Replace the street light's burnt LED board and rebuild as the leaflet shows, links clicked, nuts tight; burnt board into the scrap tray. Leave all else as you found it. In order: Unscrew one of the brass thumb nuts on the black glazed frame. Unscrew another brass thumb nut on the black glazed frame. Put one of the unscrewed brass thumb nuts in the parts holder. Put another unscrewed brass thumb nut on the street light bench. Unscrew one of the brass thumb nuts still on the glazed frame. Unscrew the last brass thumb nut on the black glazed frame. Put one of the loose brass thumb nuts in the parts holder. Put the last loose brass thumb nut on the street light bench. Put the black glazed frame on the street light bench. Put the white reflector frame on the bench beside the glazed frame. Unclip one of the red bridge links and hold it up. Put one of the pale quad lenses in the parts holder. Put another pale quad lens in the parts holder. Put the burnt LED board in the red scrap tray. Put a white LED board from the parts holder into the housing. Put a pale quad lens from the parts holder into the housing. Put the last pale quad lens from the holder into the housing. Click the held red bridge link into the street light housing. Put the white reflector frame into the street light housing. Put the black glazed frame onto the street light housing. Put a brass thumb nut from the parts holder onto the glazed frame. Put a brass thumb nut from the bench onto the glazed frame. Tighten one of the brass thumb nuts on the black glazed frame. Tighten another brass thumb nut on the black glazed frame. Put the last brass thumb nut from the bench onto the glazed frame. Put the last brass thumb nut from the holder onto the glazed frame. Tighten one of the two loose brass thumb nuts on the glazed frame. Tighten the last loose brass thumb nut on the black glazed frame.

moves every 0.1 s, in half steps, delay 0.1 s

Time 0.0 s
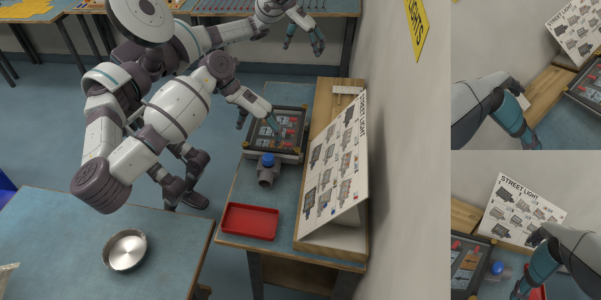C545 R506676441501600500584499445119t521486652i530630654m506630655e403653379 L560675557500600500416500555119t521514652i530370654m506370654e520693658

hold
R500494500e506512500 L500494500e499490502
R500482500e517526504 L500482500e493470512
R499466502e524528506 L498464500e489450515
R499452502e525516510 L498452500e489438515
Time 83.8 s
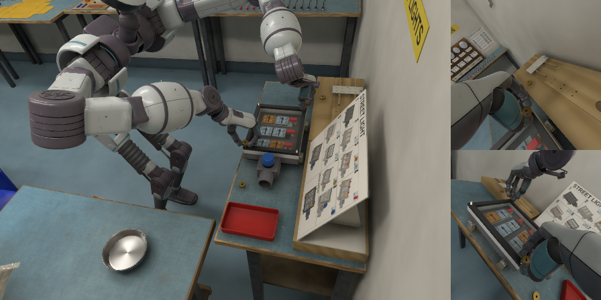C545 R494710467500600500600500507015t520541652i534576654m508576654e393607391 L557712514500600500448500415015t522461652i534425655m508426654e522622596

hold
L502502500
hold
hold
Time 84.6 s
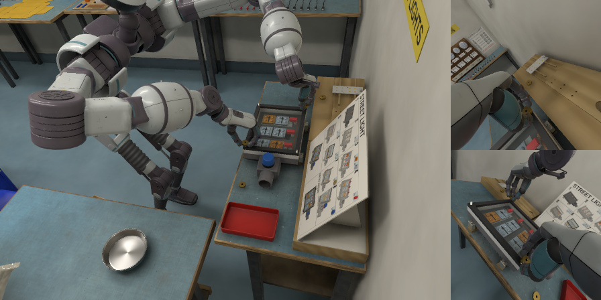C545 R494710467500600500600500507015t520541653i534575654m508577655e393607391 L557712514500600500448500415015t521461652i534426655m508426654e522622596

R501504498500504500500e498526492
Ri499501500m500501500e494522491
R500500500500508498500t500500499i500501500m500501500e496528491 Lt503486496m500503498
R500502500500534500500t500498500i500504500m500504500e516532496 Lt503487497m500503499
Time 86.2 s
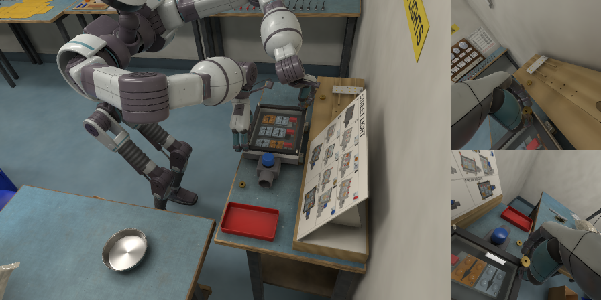C545 R495711467502600501458502409031t521533653i534584654m509584655e438613414 L557712515500600500448500415015t521462653i535426654m509426654e522622596

R500500498500620502500e505526497
R500502498500620502500
R500500500502620501500 Lt505485496
R500500500502620501500e459522459
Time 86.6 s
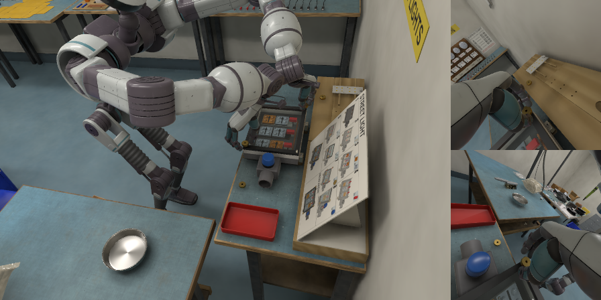C545 R494711467501600500404501473031t521533653i534584654m509584655e440618414 L557712514500600500448500415015t521461653i535426654m509426654e522622596

R500500498502620501500
R500500498502620500500e426508442
R500500498502620500500
R500498498504620499500e403496440 Lt504484495i497513495
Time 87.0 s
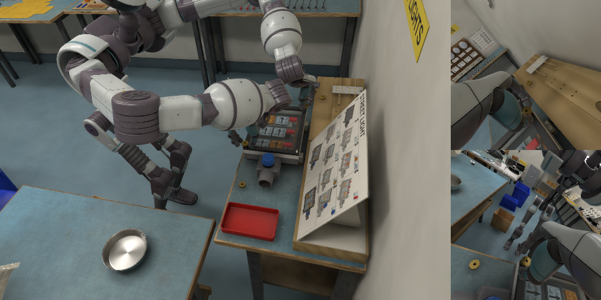C545 R494711467500600499411501547031t521533653i534584654m509584655e429622404 L557712514500600500448500415015t521462653i535426654m509426654e522622597

R498498499504620499500 Lt505482495i496514495m500504499
R500498498503616497500 Lt505481494i496515494
R500496500503578497500 Lt505480494i496516494m499505499
R500498500503532497500
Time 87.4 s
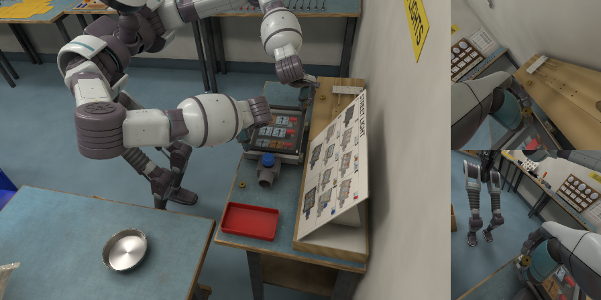C545 R494711466499600498487502599031t521533653i534584654m509584655e409620394 L557712514500600500448500415015t521461653i534426655m509426654e522623597

R502500501503508497500
Lt504479493
hold
hold
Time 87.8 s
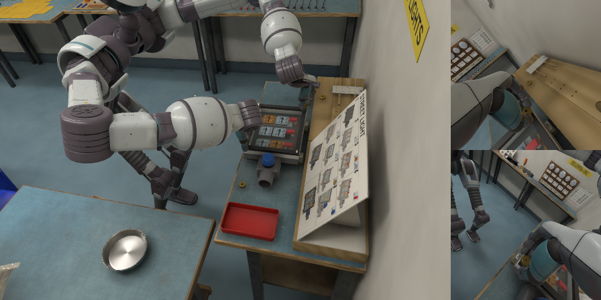C545 R494711466500600500502500600031t521533653i534584654m509584655e405620392 L557712514500600500448500415015t522461653i533426655m508427654e522623597

hold
hold
hold
hold
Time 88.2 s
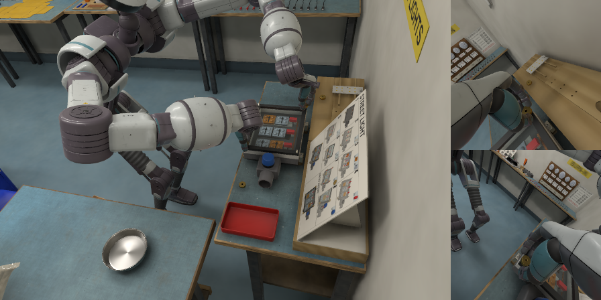C545 R494711466501600500502500600031t521533653i534584654m509584655e405620392 L557712514500600500448500415014t522461653i533426655m508426654e522623597

Rt500502501i500498501m500496500
R500500502500498500500t500504501i500496501m500495500
Rt500504500i500495500m500494500
R500500500t500506500i500493500m500494500
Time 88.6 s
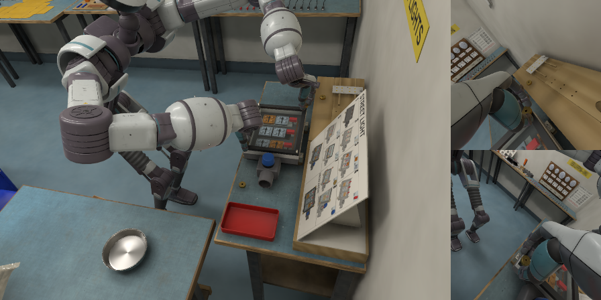C545 R494711466501600500502500600029t521533653i534583655m509582655e405620392 L557712514500600500448500415014t522461653i533426655m508426654e522623597

R500500498500498500500t500506500i500493500m500494500
Rt499500500i500494500m500499500
R500500500t500502499i499498499m500497499
R500500500500498500500t500510497i499495498m499493497
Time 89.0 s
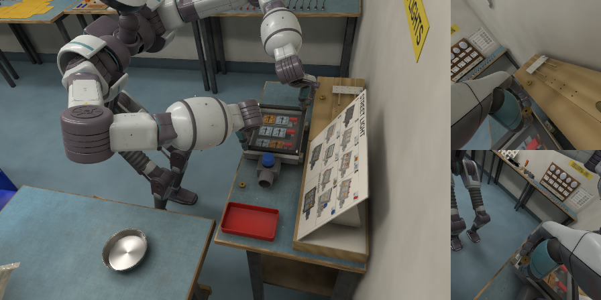C545 R494711467501600500500500600019t522538654i534577655m509578656e405620392 L557712514500600500448500415014t522461653i533426655m508426654e522623597

Rt502520494i498491496m499489495 Lt503480494m501504498
Rt502522493i498490496m499489495
Rt501517495i499492497m500491496
R500498498500490500500
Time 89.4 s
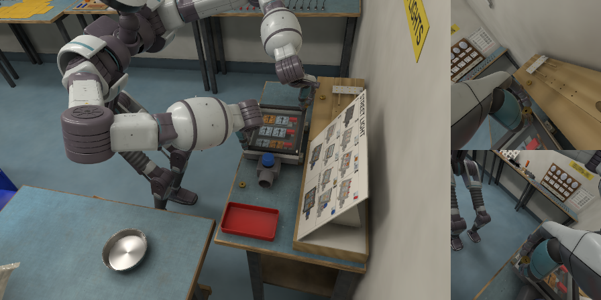C545 R494711467501600500499500600017t522539653i534575654m509576655e405620392 L557712514500600500448500415015t521461653i533426655m509426654e522623597

R500498498498450500500 Lt503486496i498513495m500502499
R502500500498408500500t501517495i498491498m499490496e586512538 Lt503487496
R502500500500384502500t500516495
R502500501499380502500t498518495m500490496e604502561
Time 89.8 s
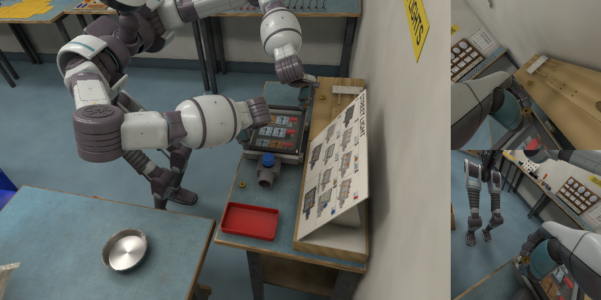C545 R494711466502600500466500594016t524540653i534575654m509576655e414622395 L557712514500600500448501415015t521461653i534426654m509425654e522622597

R500500500496380501500t497519494i498489496m500490496
R498500499496378501500t497521493i498487495e584486564
R497500497496378501500t493521493i498485495 Lt504485496
R500500500496380501500t491521492i498488496e557476554 Lt504483495m500503499
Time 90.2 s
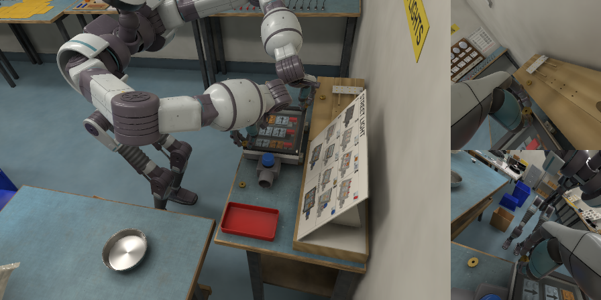C545 R495711467501600501406501535014t529541653i534575655m508574654e432622407 L557712515500600500448500415015t520462653i534427654m509426654e522622596

R500500502496380501500i498492497m501490495 Li498513495
R500500502496380501500e527472533 Lt505481495i497514495m500505499
R499500504498380500500t490520493m500488495 Lt505480494i497515494m500505498
R497498505498380499500t487518493m500489495e496464507 Lt505480494m500506498
